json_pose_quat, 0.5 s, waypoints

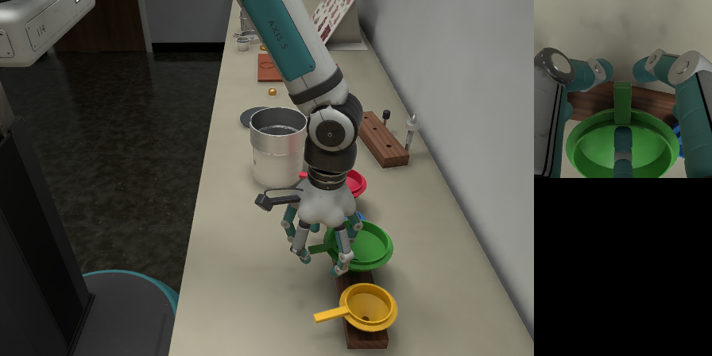R 609 -205 853, -5 -1 -100, 64 76 -4, 71, tips 0 -27 147, 25 -8 147, 32 45 147, -29 40 147, -53 -17 147. Base. Camera 526 -740 1413, 0 80 -61, 100 0 0
{"arm": {"position": [0.609, -0.205, 0.853], "rotation": [0.019, -0.343, -0.939, 0.015], "gripper": 0.071, "thumb": [0.000, -0.027, 0.147], "index": [0.025, -0.008, 0.147], "middle": [0.032, 0.045, 0.147], "ring": [-0.029, 0.040, 0.147], "little": [-0.053, -0.017, 0.147]}, "base": [0.000, 0.000, 0.000]}

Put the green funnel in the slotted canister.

{"arm": {"position": [0.608, -0.206, 0.851], "rotation": [0.016, -0.347, -0.938, 0.014], "thumb": [0.000, -0.026, 0.147], "ring": [-0.028, 0.040, 0.147]}}
